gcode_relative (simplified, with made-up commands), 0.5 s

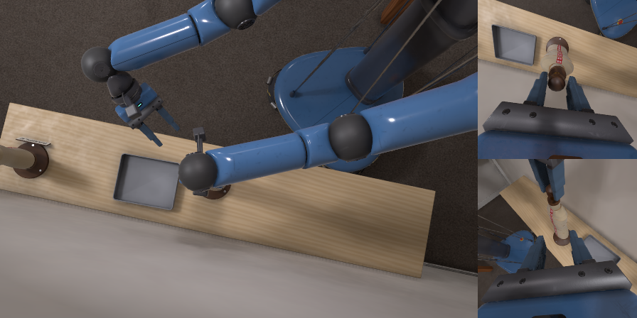R 652 -190 344, -6 76 -65, 100 8 0, 45. L 641 -46 330, 0 0 -100, -71 71 0, 37. Base. Camera 608 40 1389, -5 -7 -100, -78 62 0

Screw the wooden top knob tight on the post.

T2 G91 G1 X-0.5 Y-0.5 Z0.1 A0.1 B0.1 C49.3 S0.4
